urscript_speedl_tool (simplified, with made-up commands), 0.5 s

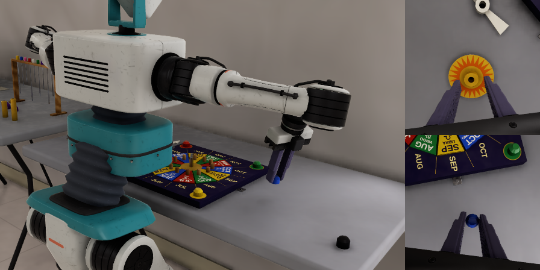R 232 502 1266, -15 95 26, 85 -1 52, 27. L -283 522 1720, 0 100 0, 24 0 -97, 48. Base. Camera 573, 1 29 96, 100 -4 0

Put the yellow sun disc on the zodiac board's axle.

right: speedl(in_tool([0.169, -0.145, 0.053, 0.20, 0.00, -0.63]), a=5)
right: rq_move(255)
left: speedl(in_tool([0.000, 0.000, 0.000, 0.00, 0.00, 0.00]), a=5)
left: rq_move(159)
set_base([0.000, 0.000, 0.000])
